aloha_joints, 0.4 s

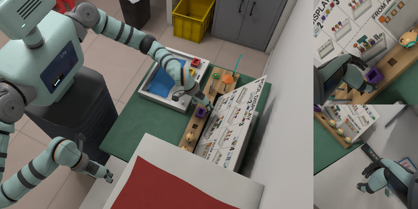R joints 32 73 -23 138 80 -100 92, 424 -264 151, 0 0 -100, 100 0 0, 24, tips 12 21 104, 18 58 105, 4 58 105. L joints 51 31 -28 83 52 -91 64, 629 182 64, 0 0 -100, -100 -2 0, 50, tips 13 -8 104, 18 -70 105, 3 -70 105. Torso joints 235. Base. Camera 755 -372 1056, -27 43 -86, 90 44 -6
[0.890, 0.536, -0.496, 1.448, 0.909, -1.593, 1.119, 0.62, 0.013, -0.008, 0.104, 0.018, -0.070, 0.105, 0.003, -0.070, 0.105, 0.562, 1.276, -0.393, 2.401, 1.388, -1.750, 1.607, 0.30, 0.012, 0.021, 0.104, 0.018, 0.058, 0.105, 0.004, 0.058, 0.105, 0.235, 0.000, 0.000, 0.000]

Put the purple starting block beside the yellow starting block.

[0.868, 0.521, -0.517, 1.410, 0.859, -1.518, 1.095, 0.62, 0.013, -0.008, 0.104, 0.018, -0.071, 0.105, 0.004, -0.070, 0.105, 0.561, 1.276, -0.392, 2.401, 1.388, -1.750, 1.606, 0.31, 0.013, 0.020, 0.104, 0.018, 0.058, 0.105, 0.004, 0.058, 0.106, 0.235, 0.000, 0.000, 0.000]
